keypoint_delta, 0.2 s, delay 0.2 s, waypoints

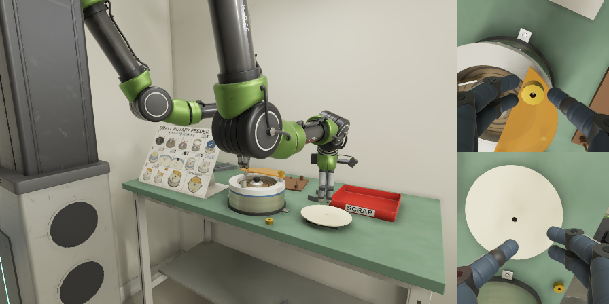R 299 310 811, 0 100 0, -29 0 -96, 31, tips 0 -25 145, 12 24 147, -12 24 147. L 67 270 1068, -3 100 -6, 33 6 94, 31, tips 0 25 146, 12 -23 147, -12 -23 146. Base. Camera 409, 0 20 98, 100 1 0

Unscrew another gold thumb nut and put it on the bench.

R499500501502500503500500495t500500500i500501500m500500500 L501499500514500502489500504t500500500i500499500m500501500 B500500500
